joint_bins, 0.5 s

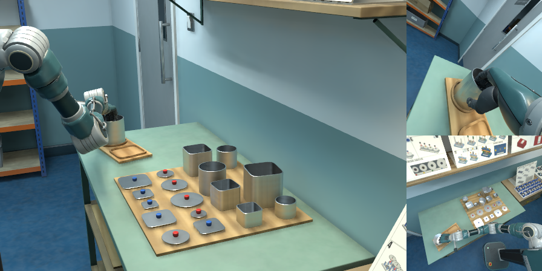R joints 24 18 -15 81 11 -48 14, 681 -201 918, 28 -1 -96, 96 1 28, 26, tips 15 28 124, 22 71 125, 4 65 125, -12 66 122, -28 70 109. Torso joints 826. Base. Camera -1220 -682 1510, 95 4 -32, 3 -100 -2

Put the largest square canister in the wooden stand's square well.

129 129 128 132 129 123 128 65 128 128 128 128 126 128 128 128 128 128 129 128 128 128 128 128 128 128 128
